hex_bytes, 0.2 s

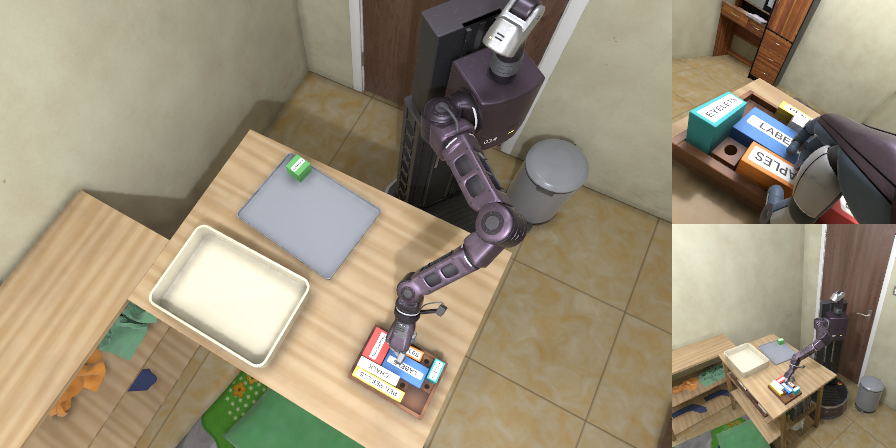R 99 1307 173, 16 96 -22, -49 -12 -87, 23, tips 13 15 90, 13 64 91, 5 37 61, -8 34 54, -18 33 48. Base. Camera 2148, -6 92 38, 100 7 0

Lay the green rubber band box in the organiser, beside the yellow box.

8058047DA800800800B7680080080080080080080080080080080080080C7F080D800800800
